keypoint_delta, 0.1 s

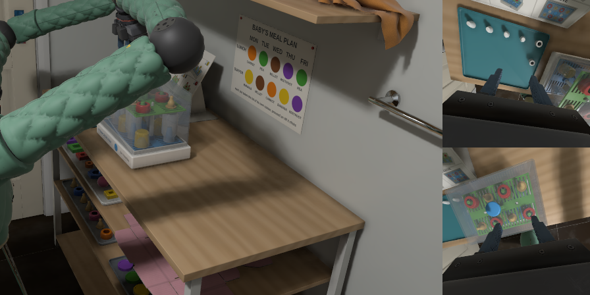R -204 465 1576, 22 97 13, 49 0 -87, 62. L -313 560 1951, 0 100 0, 52 0 -86, 58. Camera 798, 4 42 90, 99 -10 0

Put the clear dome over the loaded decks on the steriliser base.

R496496470499501499499501499 L499500500501500501500500501
